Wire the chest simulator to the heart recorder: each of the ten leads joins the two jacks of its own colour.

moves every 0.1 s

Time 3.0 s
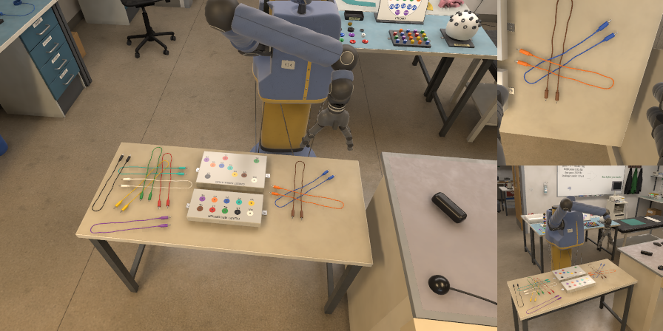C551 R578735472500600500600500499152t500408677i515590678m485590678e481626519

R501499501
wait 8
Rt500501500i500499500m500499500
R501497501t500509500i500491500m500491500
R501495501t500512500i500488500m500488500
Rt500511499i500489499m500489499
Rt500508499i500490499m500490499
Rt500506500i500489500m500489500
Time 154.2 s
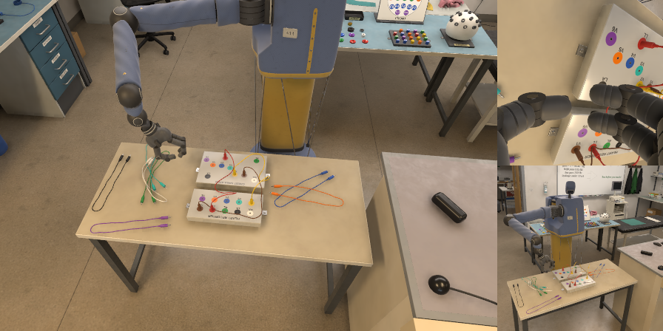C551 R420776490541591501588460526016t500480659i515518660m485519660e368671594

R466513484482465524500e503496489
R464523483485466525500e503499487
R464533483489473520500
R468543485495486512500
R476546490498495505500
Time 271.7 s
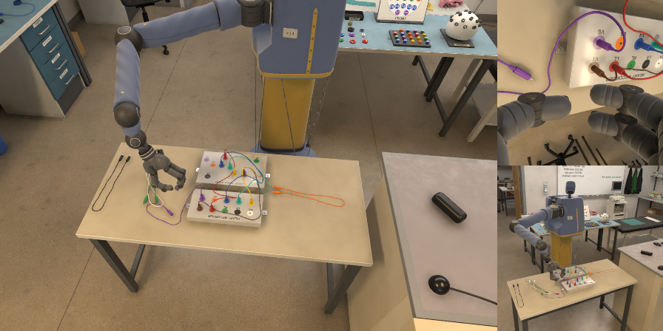C551 R425777447542588478591458507017t500480658i515519660m485519660e375683575

R489506494493464527500
R489510494496463527500
R488516493498463526500
R486524492500465523500
R484537493501477515500
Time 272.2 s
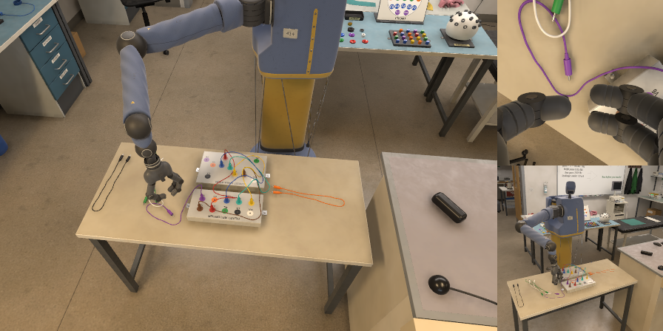C551 R418784443514598489579495562017t500480658i515519660m485519660e383679557

R484546494501490508500
R490545498501497503500e511516485
R497534499
R502518501
R502506502
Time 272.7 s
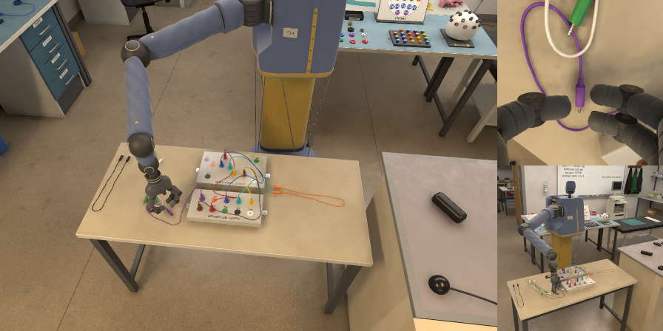C551 R413804442509599492572499569017t500480658i515519660m485519660e387685551

hold
hold
R501508501499498500500
R501518501499496500500
R501520501500497500500
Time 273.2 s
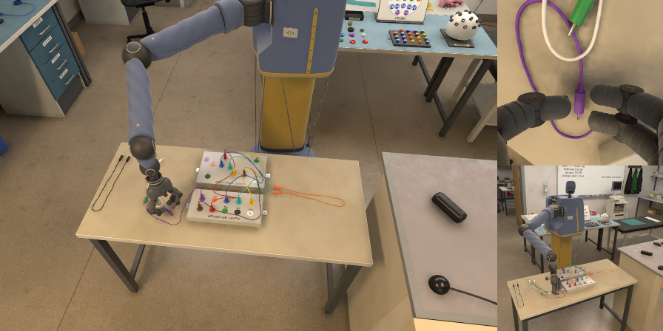C551 R413807442509599491571500571017t500480658i515519660m485519660e387687551

R502515501
R502510500
R501506501
hold
R501500502
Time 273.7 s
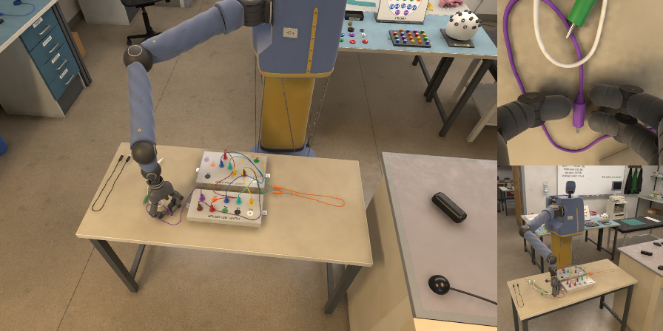C551 R413813442509599492570500571017t500480658i515518659m485519660e389689550

hold
R501499501i500501501
hold
R501500501i500501502
R501501501
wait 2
R501501500t500505500i500497501m500495500
Ri500496501
Rm500495500
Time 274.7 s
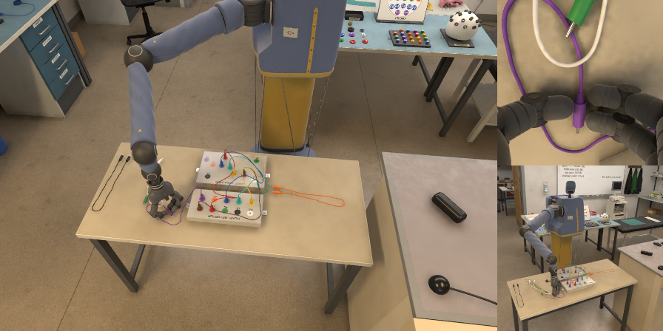C551 R413813441509599492570499571012t500482658i515516659m485517660e389690549

Rt500503500i500497502m500495500
Rt500498500i500497502m500501500
Ri500497502m500501500
R501499501t500508495i500495498m500492496
R501496501t500518490i500490494m500484492
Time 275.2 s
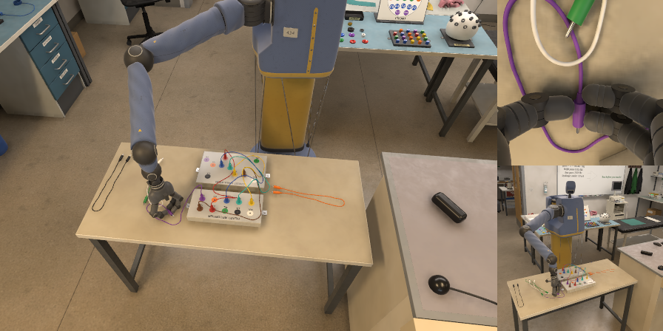C551 R414813441509599492570499571006t500484658i515511659m485514660e389690549

R501491501t500520487i500487492m500482490
R501485501t500519488m500483491
R501479501t500519487i500486492m500482490
R501476501t500518488i500488493m500483491
R502483501t500516490i500489494m500484492
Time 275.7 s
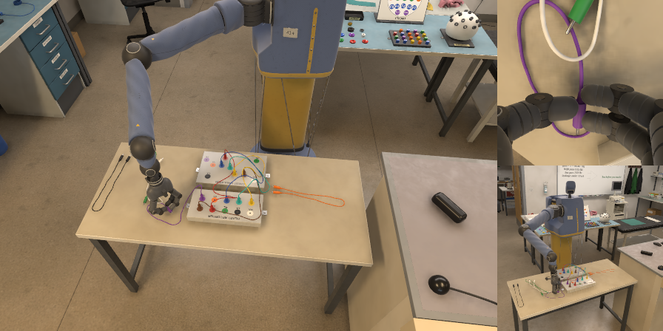C551 R413806441509599491570500571002t500487658i515510658m485513660e387687551

R501493501
hold
hold
hold
hold
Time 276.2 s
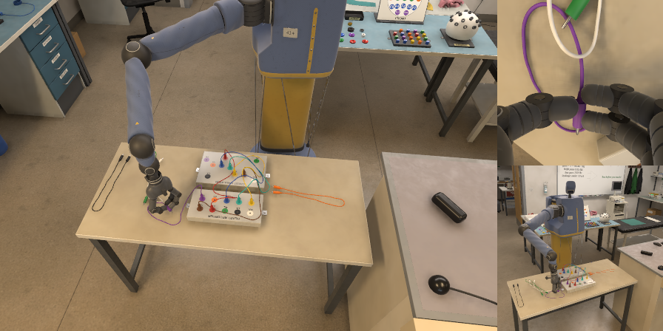C551 R413805441509599492570500571002t500487658i515510659m485513660e387686551

hold
hold
hold
hold
hold
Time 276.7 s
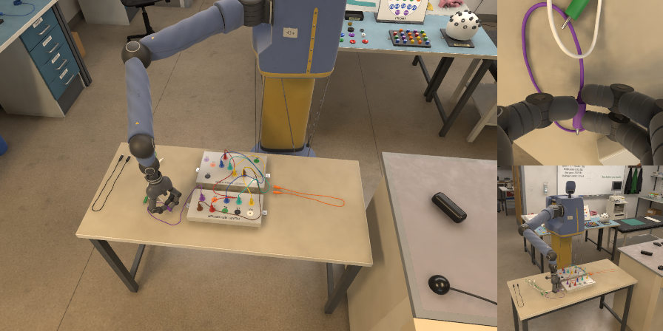C551 R413805441509599492570500571002t500487658i515510659m485512660e387686551

hold
R502482502
R503465505e496486503
R508453515t500518488i500487493m500483491e490480513
R514450526501502499500
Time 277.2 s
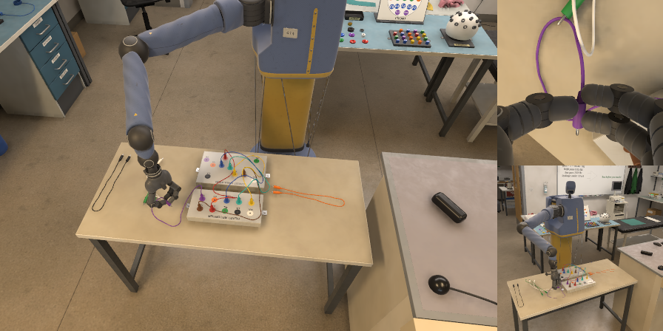C551 R415794444509599491570500571002t500487658i515510659m485512660e384681555

R518454534503512492500t500520486i500485491m500481489
R519460537505523484500t500522484i500483489m500479488
R517471537509531478500t500523483i500482489m500478487
R516479535512534475500
R516487534515535474500t500524483
